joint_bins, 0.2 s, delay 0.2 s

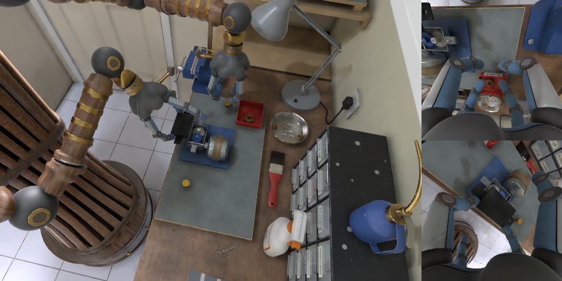R joints -32 32 -57 103 -6 -107 154, 381 366 153, 53 21 -82, 37 -93 0, 82, tips 0 -51 179, 115 0 177, -1 51 179, -115 0 177. L joints -76 -58 91 114 68 -100 -15, 451 582 146, 5 -13 -99, -92 37 -10, 53, tips 0 35 179, 37 0 179, 0 -37 179, -37 0 179. Torso joints 493. Camera 722 25 876, -24 43 -87, 83 55 4

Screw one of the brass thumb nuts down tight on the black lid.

128 128 128 128 128 128 128 88 128 128 128 128 128 128 128 128 128 128 128 128 126 131 129 128 118 123 126 57 128 128 130 129 128 130 128 126 130 126 128 130 128
